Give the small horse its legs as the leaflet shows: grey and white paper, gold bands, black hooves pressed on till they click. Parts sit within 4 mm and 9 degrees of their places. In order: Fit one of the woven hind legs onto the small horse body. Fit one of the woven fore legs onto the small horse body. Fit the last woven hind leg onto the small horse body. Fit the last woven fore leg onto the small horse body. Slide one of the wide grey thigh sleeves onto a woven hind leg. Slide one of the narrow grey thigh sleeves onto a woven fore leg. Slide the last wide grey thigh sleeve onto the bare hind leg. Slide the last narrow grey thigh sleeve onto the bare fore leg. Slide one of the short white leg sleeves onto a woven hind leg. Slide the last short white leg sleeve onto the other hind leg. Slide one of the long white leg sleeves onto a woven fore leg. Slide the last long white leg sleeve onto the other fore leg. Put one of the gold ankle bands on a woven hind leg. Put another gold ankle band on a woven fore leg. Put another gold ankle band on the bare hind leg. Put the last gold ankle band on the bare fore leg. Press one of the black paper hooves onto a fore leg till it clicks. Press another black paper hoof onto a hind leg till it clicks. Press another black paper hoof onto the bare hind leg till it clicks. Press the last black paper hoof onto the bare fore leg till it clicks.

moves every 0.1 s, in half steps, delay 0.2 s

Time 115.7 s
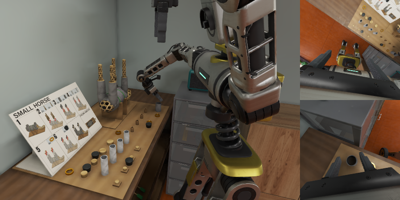C523 R521640577558579521534500406056e546554551 L507520406500600500495500600110e535486343

R500520500500500500497
R500540500
R500548500500500500497
R500548500500500500500
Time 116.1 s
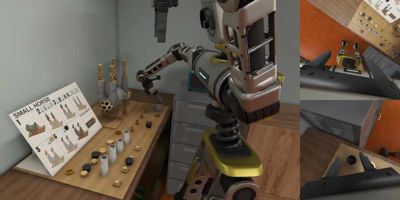C523 R521643577558579521534500406053e543555550 L508520406500600500495500600110e535486343

R500538500500500500497e479520492
R500524500
R500512500
hold
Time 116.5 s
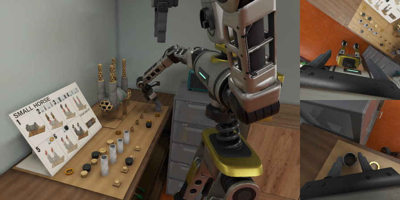C523 R521652577558579521534500406048e538558549 L507520406500600500495500600110e535486343

hold
R500500500500500500497
hold
R500500500500500500497
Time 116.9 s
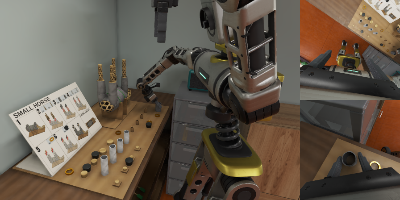C523 R521653577558579521534500406045e538559549 L507520406500600500495500600110e535486343

hold
R500500500500500500497
hold
hold
R500500500500500500497
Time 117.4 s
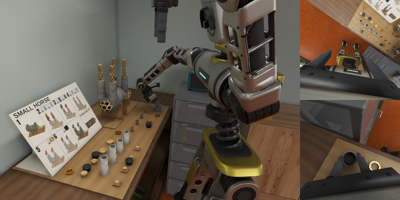C523 R521653577558579521534500406040e538559549 L507520406500600500495500600110e535486343

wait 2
R500480500
R500456500
R499432502500498500500
R495416504500494500500
R490404507500488500500
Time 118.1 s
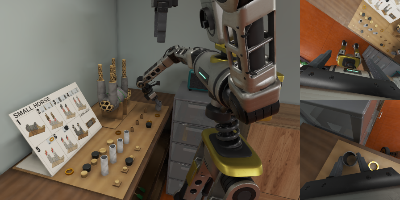C523 R521646577558579521534500406040e543555550 L507520406500600500495500600110e535486343

R483396513499480498500
R476394518501476498500
R470396519502474499500
R465398521500474500500
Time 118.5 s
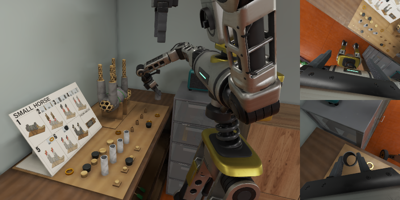C523 R518625579555579527545500411040e553552552 L507520406500600500495500600110e535486343

R458400521499472498500
R450404521501470498500
R446408521501468498500
R449420517499472498500
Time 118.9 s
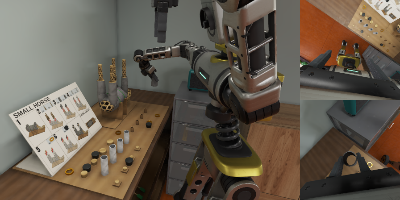C523 R510603584548579538562500422040e554551552 L507520406500600500495500600110e535486343

R452434514500476500500
R452440512502476499500e467486495
R441432512502474499500e460472493 Le499496498
R428426509500470500500
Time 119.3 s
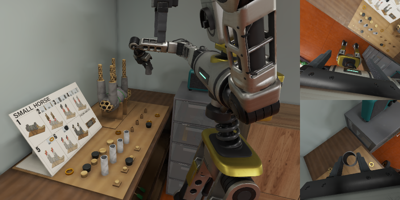C523 R499586587539579547577500436040e548549552 L507520406500600500495500600110e535486343

R415418509500468500500
R411426502502468499500
R407438495502470499500
R404446487500472500500e430458462
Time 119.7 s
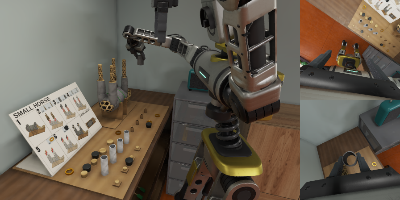C523 R483570589529579554589499454040e535541548 L507520406500600500495500600110e535486342

R401458476501474502500
R398468468502476501500
R405486462502480499500
R416498458500484500500
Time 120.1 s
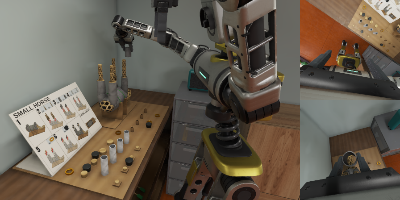C523 R462559585517579559596500473040e519533538 L507520406500600500495500600110e535486343

R440508466
R466512477501496502500
R486510489
hold
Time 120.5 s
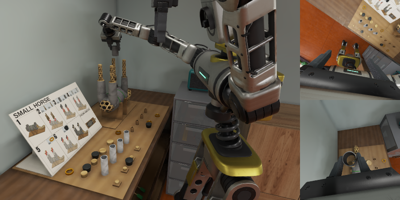C523 R446559577511579560598499482040e508532529 L507520406500600500495500600110e535486343

R500500500
hold
hold
R500508500
R500516500
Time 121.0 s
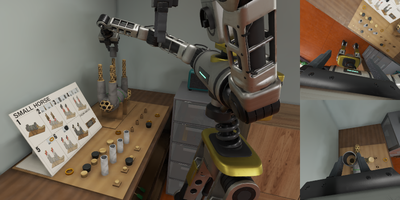C523 R445560577510579561599500483040e508532529 L507520406500600500495500600110e535486343

R500522500
R500526500
R499532498
R498538499
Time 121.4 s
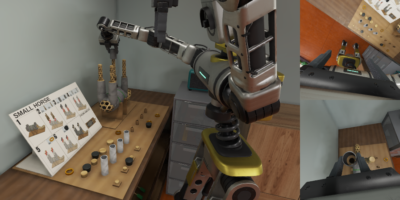C523 R445564577510579561599500483040e509534530 L507520406500600500495500600110e535486343

R498552501
R500564500
R502570499
R501572502
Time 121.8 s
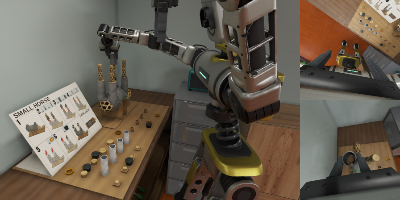C523 R445576576510579561599500483040e510539532 L507520406500600500495500600110e535486343

R500574500
R500576500
R500576500
R500572500
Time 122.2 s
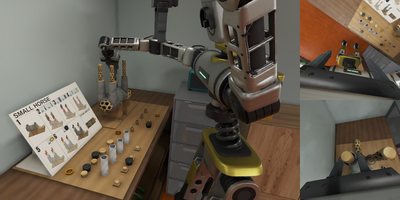C523 R445592577511579561599500483040e510546534 L507520406500600500495500600110e535486343

R499556498
R499538498
R500520500
hold
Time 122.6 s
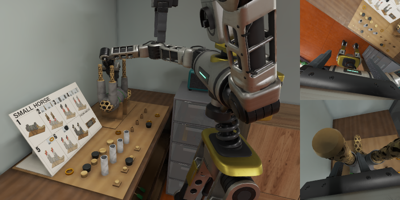C523 R445604576511579561599500483040e510551533 L507520406500600500495500600110e535486343

hold
R500498500500500500515
hold
R500500500
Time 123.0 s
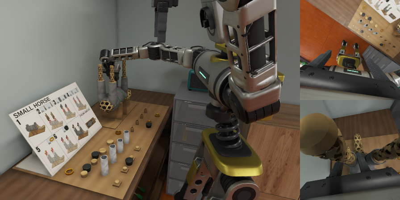C523 R445605577510579561599500483055e510551533 L507520406500600500495500600110e535486343

hold
R499498498
R498480494
R498460486
R497438476498498499500
R498422465496496499500
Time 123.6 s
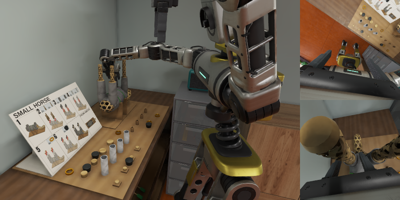C523 R444602576510579561599500483056e510549533 L507520406500600500495500600110e535486343

R499412456496494499500e512456505
R500410452496492499497
R502414445496490499500
R506422436496490499497
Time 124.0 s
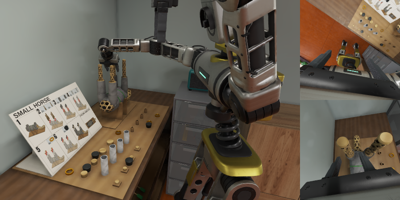C523 R444585567508580559599500487055e512541534 L507520406500600500495500600110e535486343

R512430428496492499500
R517440418494490500497
R521458410493490498500e510472499
R526476405493490498500e510466497
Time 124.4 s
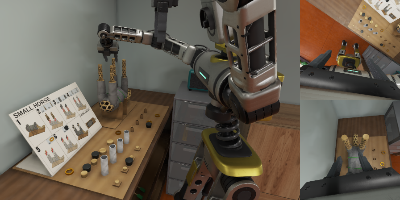C523 R446568553504582557600499494046e514535535 L507520406500600500495500600110e535486343

R531498403493490498500e512466498
R533516402493488498500e510470497
R534532406493488498500e506486498
R535542408491490498497e498502499
